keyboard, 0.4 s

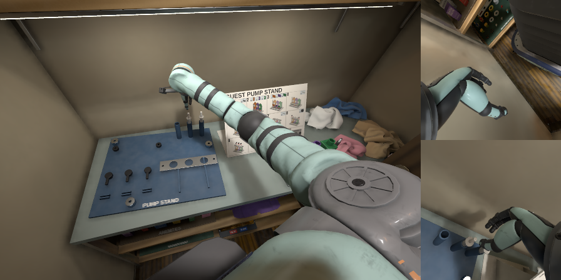R -93 450 621, 0 100 0, 9 0 100, 25, tips 12 21 104, 20 58 105, 5 58 105. L -287 871 -236, 5 85 -53, 41 -50 -76, 39, tips 13 -4 104, 12 -75 105, 6 -36 62. Base. Head -31 46. Camera 1482, 1 74 67, 100 -2 0

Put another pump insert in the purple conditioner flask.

R> f34 s4
